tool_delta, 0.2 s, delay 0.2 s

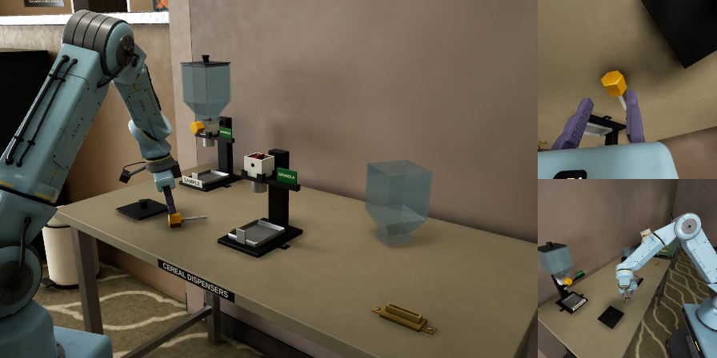R -249 418 1118, 16 99 4, -28 1 96, 50. Base. Camera 1202, 0 31 95, 100 0 0

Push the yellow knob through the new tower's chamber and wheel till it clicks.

R500500504500500500500 B500500500
